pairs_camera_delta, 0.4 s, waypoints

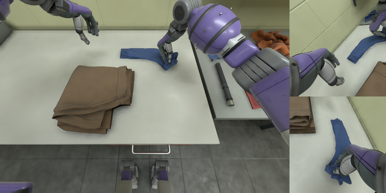R 113 -185 565, 26 69 68, -63 -41 66, 0, tips 15 35 125, 21 50 126, 4 50 125, -12 47 121. L -218 -244 456, 0 47 88, -35 83 -44, 43, tips 15 -18 124, 21 -76 125, 4 -76 125, -13 -76 121. Base. Head 0 62. Camera 1252, 0 -47 -88

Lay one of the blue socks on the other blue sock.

R: position x=-3 y=+1 z=+7 rotation rx=-3.0 ry=+2.7 rz=-1.4 grip=-1 thumb thumb_x=+6 thumb_y=+45 thumb_z=-24 index index_x=-3 index_y=-26 index_z=-14 middle middle_x=+1 middle_y=-11 middle_z=-6 ring ring_x=+0 ring_y=+1 ring_z=+0 | L: position x=+0 y=+0 z=+0 grip=+1 thumb thumb_x=+0 thumb_y=+0 thumb_z=+0 index index_x=+0 index_y=+0 index_z=+0 middle middle_x=+0 middle_y=+0 middle_z=+0 ring ring_x=+0 ring_y=+0 ring_z=+0 | base forward=+0 left=+0 turn_left=+0.0
